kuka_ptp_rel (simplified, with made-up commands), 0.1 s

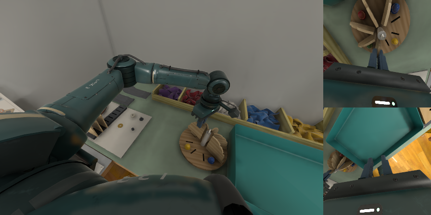R joints 145 74 -125 114 -69 101 -112, 360 -357 1101, -1 1 -100, -51 -86 0, 24. L joints 91 16 -94 91 90 -86 -46, 451 11 943, 0 0 -100, -86 51 0, 4. Torso joints 392. Base. Head 26 43. Camera 104 36 1325, 66 32 -68, 44 -90 0

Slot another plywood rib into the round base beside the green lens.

L: PTP_REL {A1 -0.23, A2 0.05, A3 -0.14, A4 0.07, A5 -0.23, A6 0.20, A7 0.03}
L: GRIP(0.5)
